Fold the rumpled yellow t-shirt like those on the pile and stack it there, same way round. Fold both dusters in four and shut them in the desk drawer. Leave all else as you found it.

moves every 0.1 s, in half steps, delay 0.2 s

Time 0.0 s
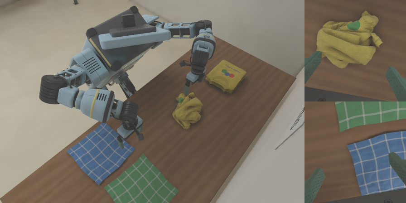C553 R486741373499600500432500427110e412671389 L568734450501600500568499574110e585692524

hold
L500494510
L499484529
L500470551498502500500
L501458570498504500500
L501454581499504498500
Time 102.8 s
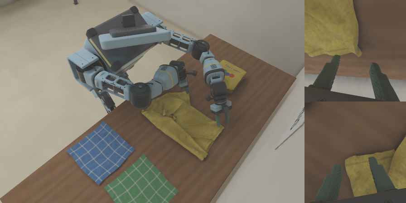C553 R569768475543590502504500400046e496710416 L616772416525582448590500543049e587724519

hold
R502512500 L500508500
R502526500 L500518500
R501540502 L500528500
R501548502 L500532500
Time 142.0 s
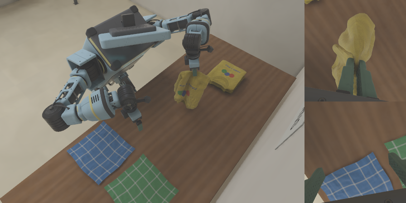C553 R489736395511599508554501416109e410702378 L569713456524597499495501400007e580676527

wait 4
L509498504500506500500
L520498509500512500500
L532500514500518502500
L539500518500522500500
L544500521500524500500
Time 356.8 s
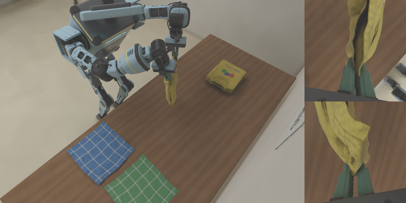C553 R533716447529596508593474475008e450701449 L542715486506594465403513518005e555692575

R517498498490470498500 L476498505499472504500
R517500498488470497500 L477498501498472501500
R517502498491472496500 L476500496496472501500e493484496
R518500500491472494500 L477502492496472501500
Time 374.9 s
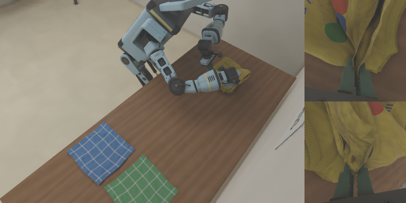C553 R645766489542579545554438558016e548745460 L615765518542591496441524423014e626703587

R494492492495500503496 L494492490494504509496
R490488489494500507500 L493490488493504513500
R485488484492500508497 L488488483491506518497
R480494481492500506500 L483492475489506520500
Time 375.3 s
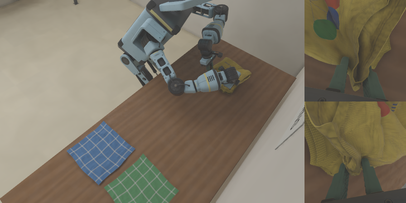C553 R643765487540581542556442559020e548743459 L613764515536593492437518424020e627704589

R477500478492500506497 L482498473490506516497
R475502477494500507500 L482502473490506514500
R477502478495500505497 L480504472488504514497
R477504478495500505500 L479504474489504512500
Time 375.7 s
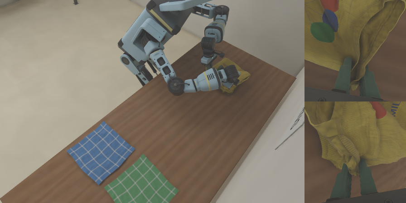C553 R638764482535586537559449563014e546741457 L609763510522596483432502427014e628707589

R477504478 L479502476490504508500
R480498481497500503500 L482496479492504506500
R485490486497500505500 L487490485492502506500
R494480492495498503500 L492480492
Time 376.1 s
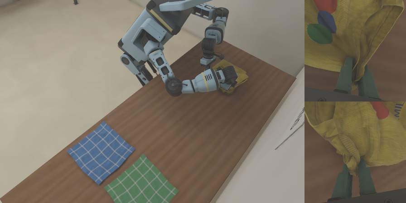C553 R634764478533588535560452564012e542740455 L605763505515596476430493429011e627709589

R497472495495500503500 L495472497496502501503
R497468497497500503500 L497470497496502499500
R496470499497500505503 L499470498496500499500
R499470498 L499470498496500499500
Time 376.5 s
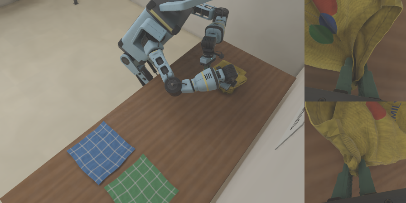C553 R632759476531590532561456565012e544737455 L603759503513595472430488430014e628708589

R499472498497500503500e507476496 L499472498
R499482498498500501497e505480495 L499482498498500500500
Re502494499
hold
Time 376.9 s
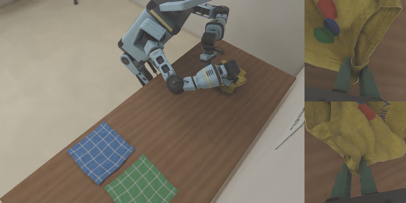C553 R632753476528591530562459566015e545733454 L603753502513594469429487430014e628705589

hold
hold
hold
hold
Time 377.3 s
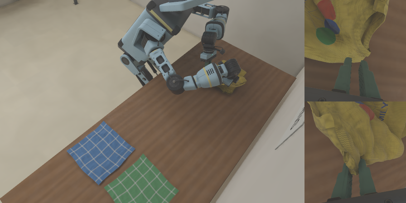C553 R632753475528591530562459566012e545733454 L603752502513594469429487430014e628705589

hold
R498500501
hold
hold
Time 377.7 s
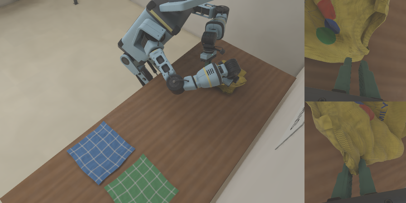C553 R632753476528591530562459567012e545733454 L603752502513594469429487430014e628705589

hold
hold
R496486499497502497508 L509486513498500500506
R491472496493504494520 L522470526495498497518
R485456494490506489500 L537452542493494494500e527468548
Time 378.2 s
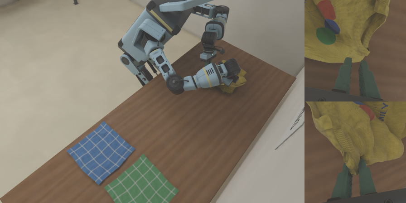C553 R631752476529591529562459566018e545732454 L604751503514594469429487430020e628705590

R481448493489508487514 L545440552492494492514e531462559
R481446493487508487500 L553436554492494492500e532464570
R483452496487508487516 L557440553492494492516
R485460501489508487500 L564442549491496494500
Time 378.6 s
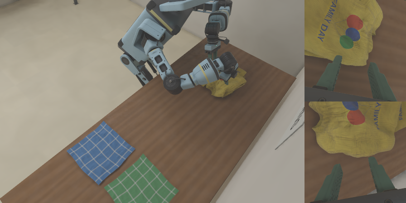C553 R627740474540590518562459567053e540729451 L615738515521590463432486428053e635697603

R488468505491506487517 L567444545489498493517
R488470505491506487500 L571446546490498491500
R488470507491508487517 L571446546490498491517
R488470507490508489500 L570446544490498491500
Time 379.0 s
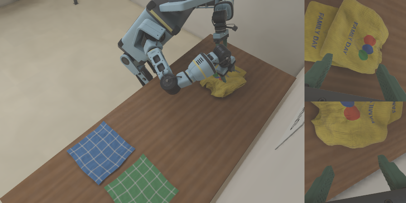C553 R624734475548587510562458567077e536727449 L628727524526586457433484428077e640694619

R490470508490506489509 L568448543492498492509
R490476506492506490500 L555458536493498494500
R493484502496504493500 L539470524495498497500
R496492501497502497500 L522486512
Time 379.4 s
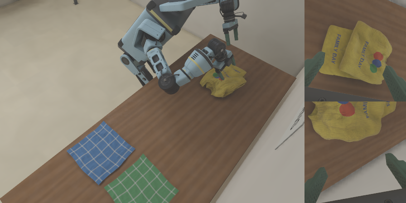C553 R622727476556583501562458566100e534725448 L642716534531582452433483428100e643692632

L507496504498500500500
R500500500500500500500 L500500500
hold
hold
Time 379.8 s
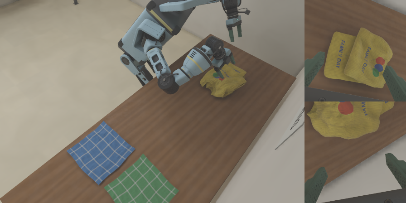C553 R621726477557582499562458566100e533724448 L644714535532581450433482428100e643692635

hold
L500502498502500500496
L504512493503504505500
L508524485505506512488
L512540476508510518500
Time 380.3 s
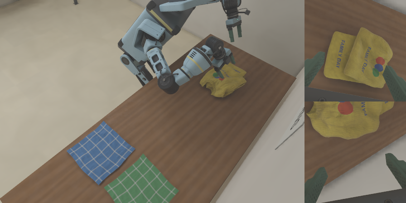C553 R621726476557582499562458566100e533724448 L645715534529582451432482429089e643693634

L514552468511514523493
L514556466512516526500
L514554466512516526492
L514554468512516526500
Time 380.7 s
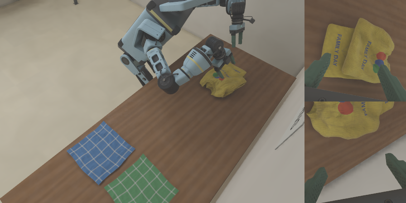C553 R621726476557582499562458566100e533724448 L648725528511589456429476434081e644699626

L514554468512516526492
L516554467512516526500
L516552467512514526492
L513548472511512523500
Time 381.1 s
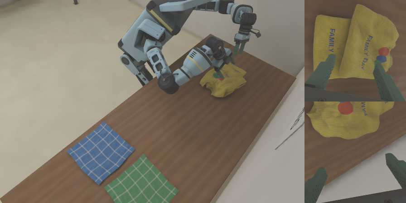C553 R621726477557582499562458566100e533724448 L651737521488593465427467440065e641706613

L512544476510512519500
L509546480509510514500
L501554480506506510500
L496562483503502505500
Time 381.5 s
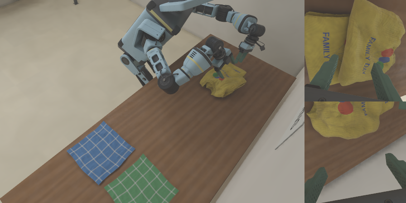C553 R621726476557582499562458566100e533724448 L653747516470592474427460444057e634710597

L491568486
L489562487
L488548489
L492528492
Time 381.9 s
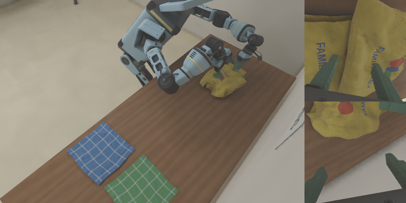C553 R621726477557582499562458566100e533724448 L651763512467591476427459444057e631717592

L497512497
hold
hold
hold
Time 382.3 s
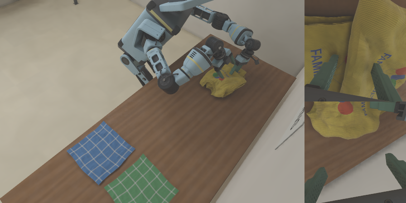C553 R621726476557582499562458566100e533724448 L650765511468591476427460444057e630719592

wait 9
L500498500
L500494500500500500491
L500494500
L502496500500500500490
L503500503
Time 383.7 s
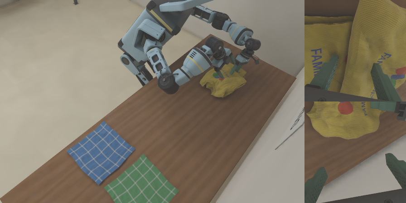C553 R621726476557582499562458566100e533724448 L650764511468591475427460444048e631719592

L501502502500500500492
L501504502
L502504500500500500492
L504504501
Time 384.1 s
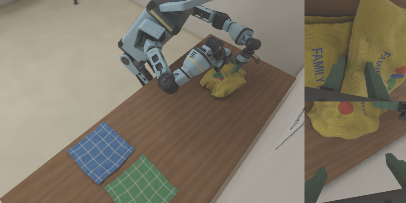C553 R621726476557582499562458566100e533724448 L650764512468591475427460444032e631719593

L503504503500500500490
L503504503500500500490
L505504503500500500493
L507504506500500500493
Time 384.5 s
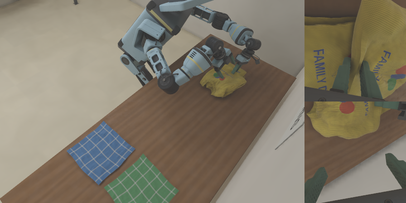C553 R621726476557582499562458566100e533724448 L651765512468591475427460444014e631719593

L507504506
L505502503500500500495
L503502503
hold
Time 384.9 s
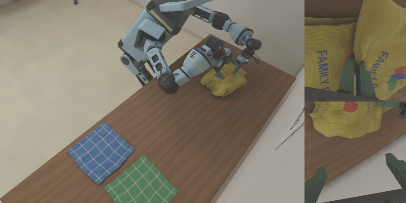C553 R621726476557582499562458566100e533724448 L652766513468591475428459444004e631719593

hold
hold
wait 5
L501498504498498501500
L504496509495496505500
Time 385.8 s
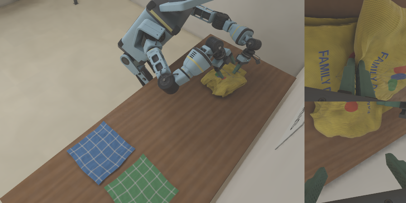C553 R621726476557582499562458566100e533724448 L653766513468591475428459444004e631719593

L507496514494494509500
L506494516491492510500
L506492518491490512500
L507492520491490512500
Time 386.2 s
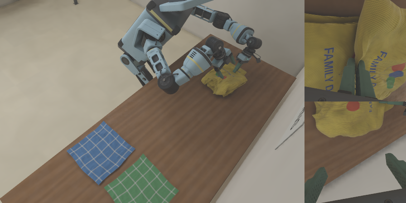C553 R621726476557582499562458566100e533724448 L654765516464588469432453443004e635722600

L509494523491492510500
L509496523491492510500
L508498525492494508500
L510498527492496506500
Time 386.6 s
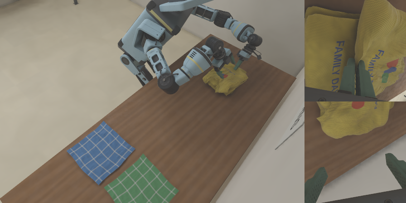C553 R621726476557582499562458566100e533724448 L655764521460583461441444442004e639725609

L512500528492496506500
L512502526494496507500
L510500525494498507500
L510500525494498507500
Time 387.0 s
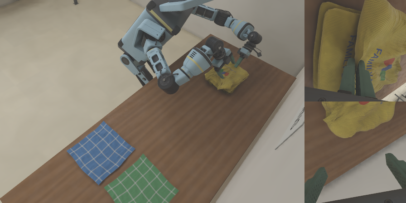C553 R621726476557582499562458566100e533724448 L658764527457578455445438444004e642728617

L509500523494498507500
L504500515495498505500
L502500509
L501500502
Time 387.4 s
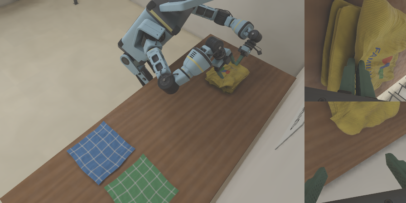C553 R621726476557582499562458566100e533724448 L659764531455574451449433446004e643730623

hold
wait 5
L502500500500500502500
L503502503497500503500
L505502505495500505500
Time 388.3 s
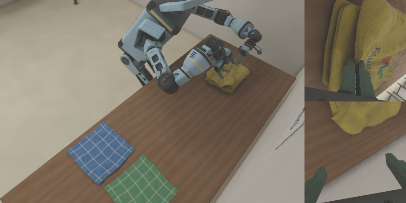C553 R621726476557582499562458566100e533724448 L660764531454574451449433446004e643731623

L509502506495500505500
L509502506494500507500
L507502506492500506500
L507502506495500505500
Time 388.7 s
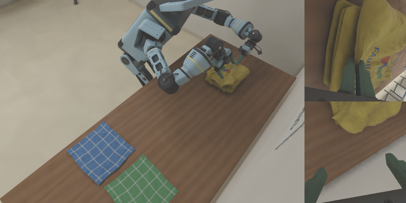C553 R621726477557582499562458566100e533724448 L661764532452571448452429448004e643732623

L505502505497500503500
hold
hold
hold
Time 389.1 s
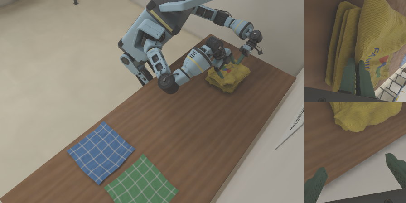C553 R621726476557582499562458566100e533724448 L662765534449567446454426451004e643733624

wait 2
L500496498500500502510
L499494498500500502516
L495494495
L493492494500500500510
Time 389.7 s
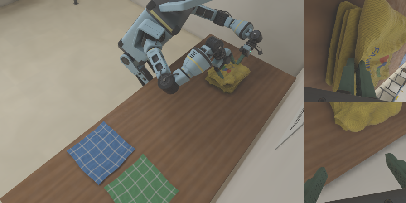C553 R621726476557582499562458566100e533724448 L662764533449567446454426451019e643733623

L495492495
L499492498498500500506
L505490505
L513488515500500500506
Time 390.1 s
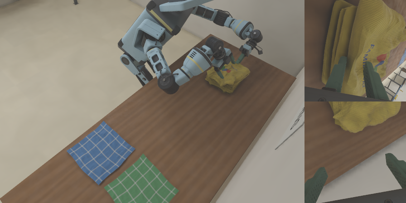C553 R621726476557582499562458566100e533724448 L661763532449567446454426451035e643732623

L523484524
L530480530500500498506
L521476522502498492500
L508472510505494487511
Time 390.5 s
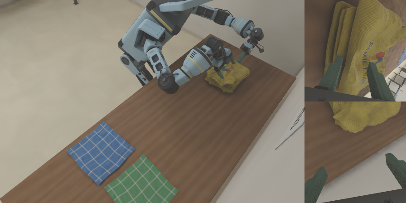C553 R621726476557582499562458566100e533724448 L665760536449567446454426451047e644730625

L505462505509490480500
L505448503511490472511
L500442500512490468500
L493440494512490468506e504442517
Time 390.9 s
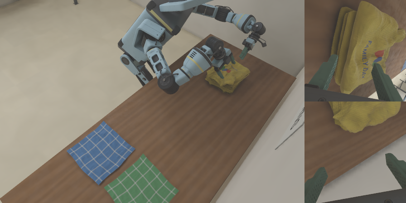C553 R621726476557582499562458566100e533724448 L667752539461575447448434445066e645724631

L482436487511494470500
L472430479510498469505
L462430470510500469500
L457426467508502469506
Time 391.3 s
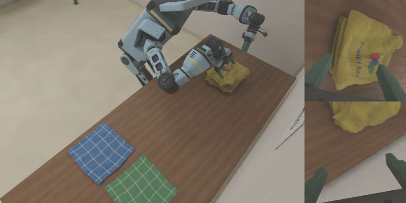C553 R621726477557582499562458566100e533724448 L665738537484586452438453437081e646711631

L457424467508502469500
L457424467508500469505
L457424465510500469500
L457424465510500469505
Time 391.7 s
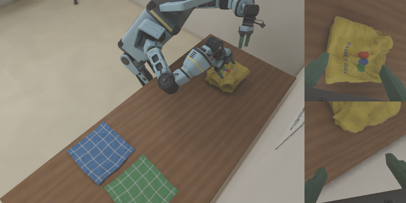C553 R621726476557582499562458566100e533724448 L655720529508590458428476435092e643697624

L457422465508502467500
L459424467508502469503
L465440473506500475500
L476458482504500483500
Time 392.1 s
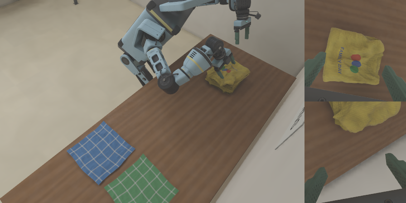C553 R621726476557582499562458566100e533724448 L646704522527589463424496435100e634682613

L488478491
R502500500 L497492497500500498500
hold
hold
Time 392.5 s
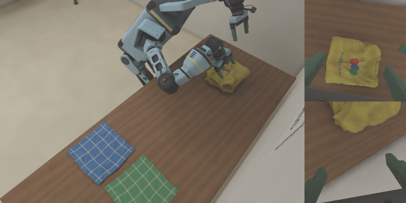C553 R621726476557582499562458566100e533724448 L642697519536587466425506435100e630677609

hold
B499498499
B498494497
B498490494
B497486491
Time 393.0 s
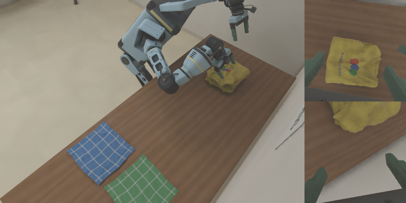C553 R621726476557582499562458566100e532724447 L641697518536587466424506435100e629677608

B496482489
B495478488
B494475486
B493472484
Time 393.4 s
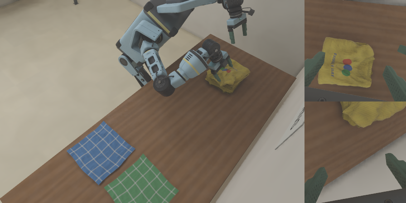C553 R613726468557582497564458564100e523724441 L635697509535587465423506437100e625677598

B492470482
B492468480
B492466479
B491464479
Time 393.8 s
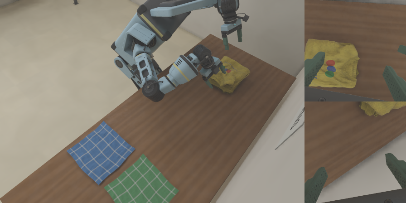C553 R598726453557582494567458561100e506724430 L622697493533587463420506441100e616677582

B491463479
B490463478
L500500500 B490463478
B491463478
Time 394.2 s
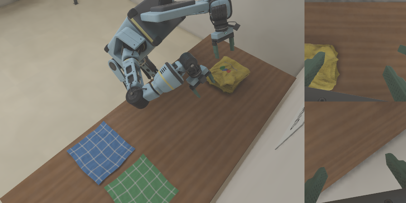C553 R576726433556582490571458556100e484724419 L602697471531587461415506447100e604677562

B491463479
B491465479
B492467480
B493469482
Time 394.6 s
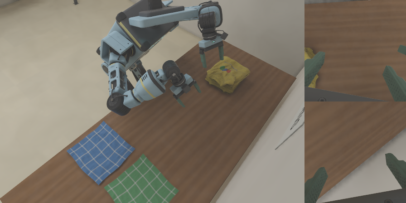C553 R557726419556582487575458552100e462724409 L586697455528587459412506452100e592677544

B493472483
B493475485
B494477487
B496481489
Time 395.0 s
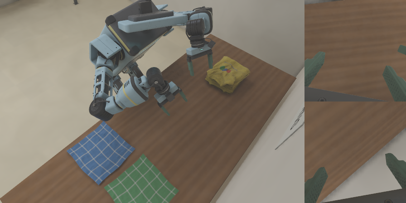C553 R538726406555582484577458547100e444724402 L569697441526587457410506457100e581677530

B497485491
B497489493
B498492495
hold
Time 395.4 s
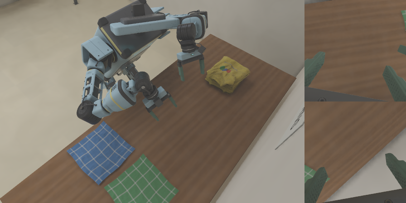C553 R527726399554582482579458545100e434724398 L559697433525587457409506460100e574677523

B500499500
B500497500
B500494500
B500492500
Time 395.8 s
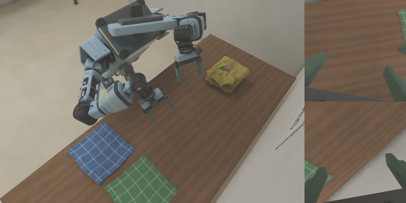C553 R525726398554582482579458544100e432724398 L557697432524587456408506460100e573677521

B500489500
B501486500
B501484500
B500482500
